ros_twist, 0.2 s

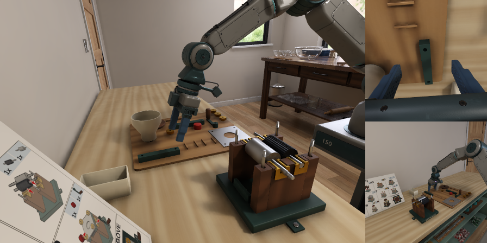R 697 -148 86, 33 0 -94, 0 100 0, 76. Base. Camera 824 374 342, -25 -89 -39, -95 30 -6

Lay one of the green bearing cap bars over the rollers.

twist: {linear: {x: 0.040, y: 0.001, z: -0.025}, angular: {x: 0.03, y: 0.03, z: 0.00}}
gripper: {position: 0.036}
cmd_vel: {linear: {x: 0.000, y: 0.000}, angular: {z: 0.00}}
